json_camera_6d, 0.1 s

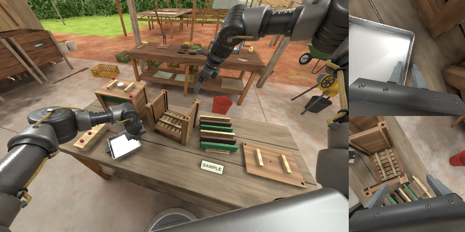R 143 -168 616, -19 46 87, 58 -66 48, 100. L -245 138 761, -19 44 88, 84 -39 38, 26. Base. Head -11 45. Camera 1479, 0 -70 -71
{"right": {"position": [0.143, -0.168, 0.616], "rotation": [-0.795, -0.589, 0.144, 0.577, -0.661, 0.479], "gripper": 0.100}, "left": {"position": [-0.245, 0.138, 0.761], "rotation": [-0.503, -0.812, 0.295, 0.842, -0.385, 0.377], "gripper": 0.026}, "base": [0.000, 0.000, 0.000], "head": [-0.184, 0.788]}

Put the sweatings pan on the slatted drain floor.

{"right": {"position": [0.144, -0.168, 0.616], "rotation": [-0.795, -0.589, 0.144, 0.577, -0.661, 0.480], "gripper": 0.100}, "left": {"position": [-0.245, 0.138, 0.761], "rotation": [-0.501, -0.813, 0.296, 0.843, -0.382, 0.378], "gripper": 0.030}, "base": [0.000, 0.000, 0.000], "head": [-0.185, 0.788]}
